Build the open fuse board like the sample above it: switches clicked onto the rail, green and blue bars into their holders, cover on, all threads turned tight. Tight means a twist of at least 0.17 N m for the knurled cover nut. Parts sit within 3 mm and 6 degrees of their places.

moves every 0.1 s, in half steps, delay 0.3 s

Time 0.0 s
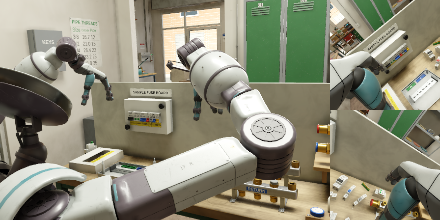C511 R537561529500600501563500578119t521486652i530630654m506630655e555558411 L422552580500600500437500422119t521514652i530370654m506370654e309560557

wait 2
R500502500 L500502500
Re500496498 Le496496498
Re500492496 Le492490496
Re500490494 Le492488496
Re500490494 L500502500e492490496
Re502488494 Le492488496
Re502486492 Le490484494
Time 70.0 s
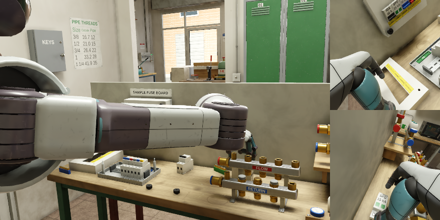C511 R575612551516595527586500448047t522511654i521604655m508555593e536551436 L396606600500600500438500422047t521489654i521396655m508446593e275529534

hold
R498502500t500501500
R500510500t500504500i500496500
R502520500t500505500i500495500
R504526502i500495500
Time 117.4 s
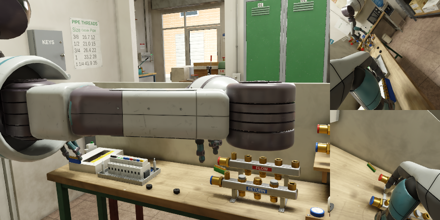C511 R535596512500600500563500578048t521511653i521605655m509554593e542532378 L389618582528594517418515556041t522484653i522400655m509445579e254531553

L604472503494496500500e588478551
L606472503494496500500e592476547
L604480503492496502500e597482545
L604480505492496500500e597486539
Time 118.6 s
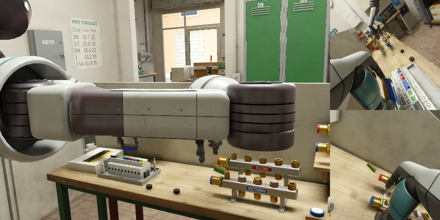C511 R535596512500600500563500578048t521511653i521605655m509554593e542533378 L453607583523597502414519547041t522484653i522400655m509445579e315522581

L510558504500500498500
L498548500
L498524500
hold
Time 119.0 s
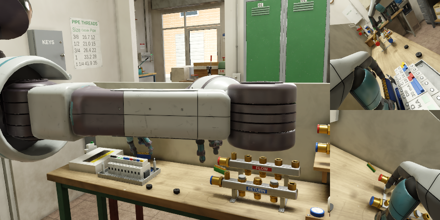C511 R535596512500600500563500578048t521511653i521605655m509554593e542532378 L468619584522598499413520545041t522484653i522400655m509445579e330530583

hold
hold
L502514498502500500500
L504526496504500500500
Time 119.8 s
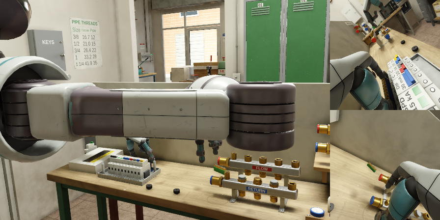C511 R535596512500600500563500578048t521511653i521605655m509554593e542533378 L468628584523597501413520546041t522484653i522400655m509445579e332536583

L502504502
L504502504
L504500504
L502500506
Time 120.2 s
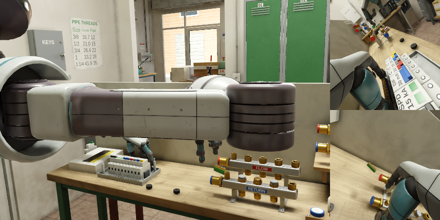C511 R535596512500600500563500578048t521511653i521605655m509554593e542533378 L468630584523597501413520546041t522484653i522400655m509445579e332537583

L500500506
L496500504
L494500504
L494500504
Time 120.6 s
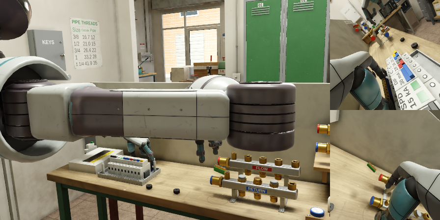C511 R535596512500600500563500578048t521511653i521605655m509554593e542533378 L469630585523597501413520546041t523484653i522400655m509445579e333538583

L496502500504500498500
L498504498508500498500
L498506496510502500500
L498508496512502504500
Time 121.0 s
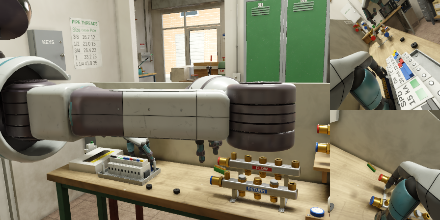C511 R535596512500600500563500578048t521511653i521605655m509554593e542533378 L468630585523597501413520546041t523484653i522400655m509445579e332538583

L498510496508502504500
L498514496
L498518496502500504500
L498518498
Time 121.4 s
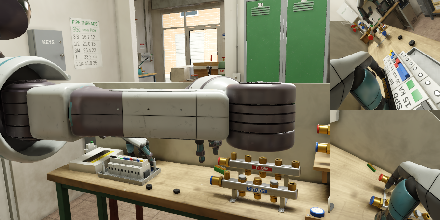C511 R535596512500600500563500578048t521511653i521605655m509554593e542533378 L468631584523597508414516548041t523483653i522400655m509445579e333535583

L500522500e512498500
L500526502e512506500
L502528502e512508500
L502530502e510512500
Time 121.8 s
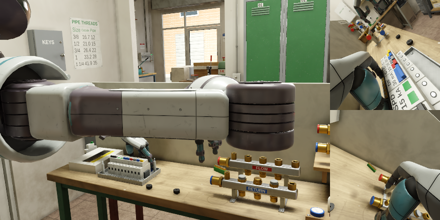C511 R535596512500600500563500578048t521511653i521605655m509554593e542533378 L467632583522597509414515548040t521483653i521399654m509445579e333533583

Le510510500
L502526504
L502516502
L500504502
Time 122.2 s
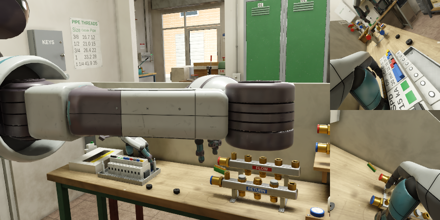C511 R535596512500600500563500578048t521511653i521605655m509554593e542532379 L467632583522597510414515548040t520482653i521399655m509445579e334534583

L500494502
L500486502
L500486500
hold
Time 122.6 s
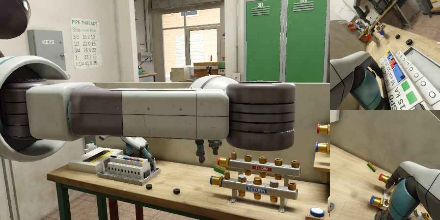C511 R535596512500600500563500578048t521511653i521605655m509554593e542532378 L467632583522597510414514548040t520482653i521398655m509445579e334533583

L498488500
hold
L498490500t500484498i501518498
L498496500t500495500i500506500
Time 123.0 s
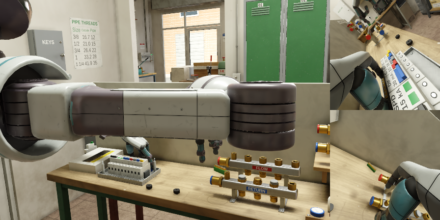C511 R535596512500600500563500578048t521511653i521605655m509554593e542532378 L467632583521597510414514549040t522482653i522399655m509445579e334532583

L498500500t500501500i500499500
L496500502e500496500
Lt500501500
Lt500502500i500500499
Lt500505500i500498500
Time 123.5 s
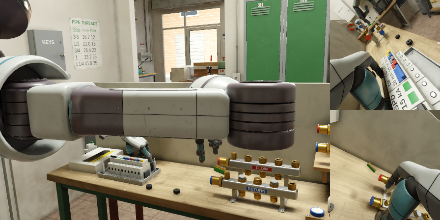C511 R535596512500600500563500578048t521511653i521605655m509554593e542532378 L467631583521597510414514548042t521483653i522397655m509445579e334532583

Lt500509500i499496500m500501504
L498500500t500511500i499495500m500501508
Lt500513500i498495499m500501510
L498502500t500514500i498495499m500500508
Lt500515499i498494498m500500506
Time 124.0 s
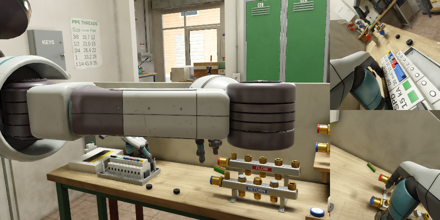C511 R535596512500600500563500578048t521511653i521605655m509554593e542532378 L467631584521597510414514548042t522483653i523395655m509445579e334532583

Lt500516499i498493499e492518500
L498502502t500517499i498492499m500500502e482538501
Lt501518499i498491499e478548499
Lt501520499m500500501e480550497
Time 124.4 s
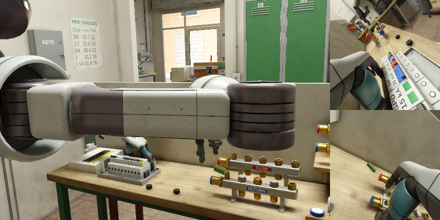C511 R535596512500600500563500578048t521511653i521605655m509554593e542532378 L467631583521597510414514549042t521483653i522395655m509446590e334532583

Lt502521499i499491498e480552495
L502500502t501501500e482556493
Lt500491501i500505500m500500499e484558493
L504500500t500480501i501515500m500500496e486560490
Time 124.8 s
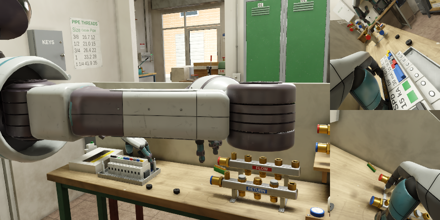C511 R535596512500600500563500578048t521511653i521605655m509554593e542533378 L466631583521597510414513549056t521495653i521392655m509446592e330540582

Lt501475500i502523499e488562488
Lt501481500m500500496e490560486
Lt499504500i499498500m500500503e490562484
Lt499505500e491564482
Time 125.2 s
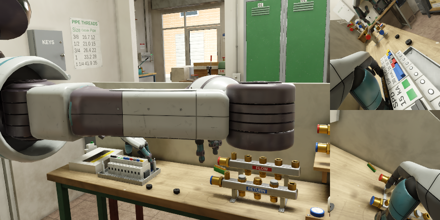C511 R535596512500600500563500578048t521511653i521605655m509554593e542533378 L466631584521597509414514549056t522495653i521392654m509446592e326552581

L498502504t499506499i499498500e493566480
Lt500503500e497564478
Le499564478
Le503562476
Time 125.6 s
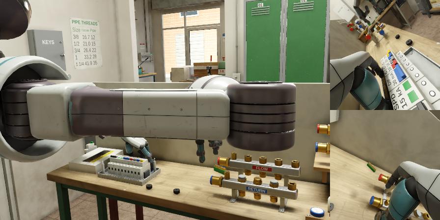C511 R535596512500600500563500578048t521511653i521605655m509554593e542532378 L467631583521597509414514549047t521488654i522394655m509446591e324565578

L500502500t500499500i499503500e505564474
Le509562472
Le511562470
L500502502i500504500e515562468
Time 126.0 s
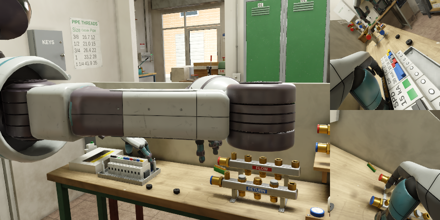C511 R535596512500600500563500578048t521511653i521605655m509554593e542533378 L466631583521597509414514549052t521491653i521392655m509446592e324578573

Le517562465
R500494504500498500500t500497500i500503500 L498492502i500505500e519552469
R502476512498494498500t500493500i500506500 L498472502e515528482
R507466522498486496500i500506500 L498448502
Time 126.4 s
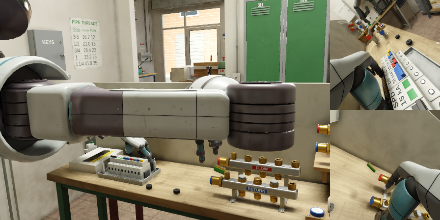C511 R535596512500600500563500578048t521511653i521605655m509554593e542533378 L467631583522597509414515549051t521490653i521392655m509446592e326592567

R509468536498478496500 L496434500500496502500
R514480548496472494500 L486432500500490502500i500498500
R518488553496468492500 L468438507500478502500
R518496555496464492500 L450454512498468504500
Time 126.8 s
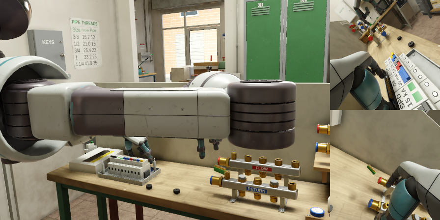C511 R536592514502600499559500581055t521506653i521610655m509554593e542532380 L466626584521597509414514549048t521490653i521396655m509446592e329598563

R516500556498464492500 L442466512496462504500
R516504556498464492500 L442474512496462504500
R518510553498466492500 L442482512496462504500
R518514553500466492500e505496546 L442486514496462504500
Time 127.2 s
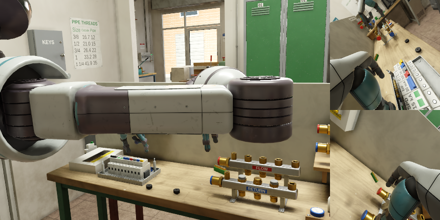C511 R540589525507600497538500592057t521505653i521611655m509554593e544531389 L460613585518598512407512535049t521490653i521395655m509446592e323593565

R518518553502466492500 L442490514496462504500
R518520553502464490500 L442490514496464504500
R518526553502464490500 L442494512494464502500
R518526553502466492500 L442492514494462502500
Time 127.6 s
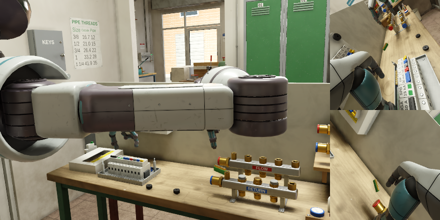C511 R543590535513599497517500599057t521505653i521611655m509554593e546531399 L449609588512598513401511511049t521490653i521395655m509446592e311592564

R518530553502466492500 L442494514494462502500
R518536553502464492500 L442496514496462502500
R518542551504464492500e500514552 L442496514496462502500
R516550552506466492500e498518552 L442498514494462502500
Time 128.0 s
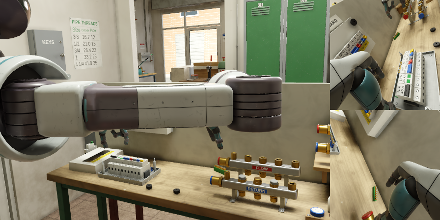C511 R548595548520598503488500599057t521505653i521611655m509554593e547533409 L435607591506599511402508479049t521490653i521395655m509446592e300591562

R518560551506466492500e496528554 L442496514494462502500
R516568548504468492500 L440496516496462502500
R513576538504474494500 L440502514494462502500
R509570526504482496500 L442498516494462500500
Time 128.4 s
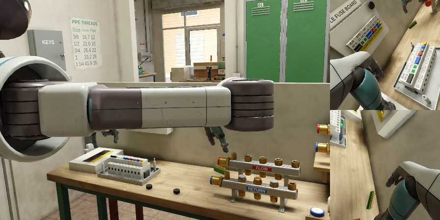C511 R552604560524596511463499593057t521505653i521611655m509554593e547536420 L422606594502600508412505453049t521490653i521395655m509446592e291590559

R504554512502490496500 L442498512496462500500
R502534504 L442500512496464500500e466488487
L444500512496466500500
L454500511496470500500
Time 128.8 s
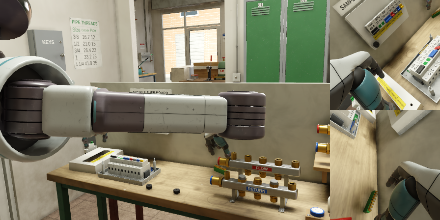C511 R555619569526595518446499584057t521505653i521611655m509554593e545545430 L409606597500600504429503430049t521490653i521395655m509446592e284589556

R500502500 L466502507496478500500
L480502505498488500500
L492502502
hold
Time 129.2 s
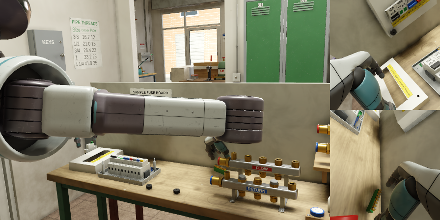C511 R555623569527595519444499583057t521505653i521611655m509554593e544547431 L398605599500600501449501414049t521490653i521395655m509446592e277588553

hold
hold
R498516500 L500500500500498500500
R496530500
R496538500500498502500e498512508 L500500500500500500500
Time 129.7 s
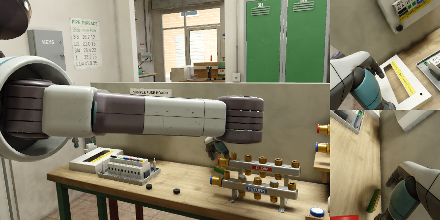C511 R555623569527595519444499583057t521505653i521611655m509554593e544547431 L395606600500600500453500412049t521490653i521395655m509446592e276587552

R500532502
R500520502
hold
L500500500
